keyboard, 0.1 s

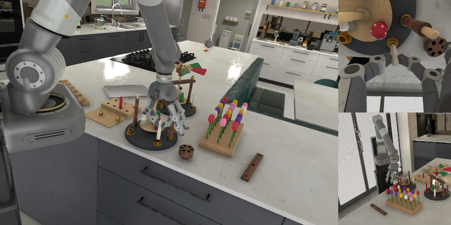R 28 449 844, 5 100 -2, 92 -6 -38, 7, tips 0 -16 174, 30 99 175, 0 14 177, -30 100 175. Base. Camera 569, 6 43 90, 99 -14 0

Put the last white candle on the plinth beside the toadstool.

> f1 x7
